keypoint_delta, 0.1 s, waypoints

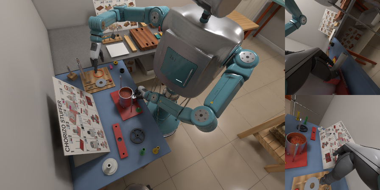R -203 598 593, 5 100 -1, -26 1 -97, 58, tips 15 -3 125, 15 96 127, 6 44 75. L 40 797 520, -43 90 7, 40 25 -88, 7, tips 15 -32 124, 15 -62 125, 7 -45 63. Base. Camera 840, 8 83 55, 99 -10 0

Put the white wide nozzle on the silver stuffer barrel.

R474570578524494486560494517t500513500i500490499m500500500 L500500500502502494497499505t500505500i500495500m500501500 B500500500
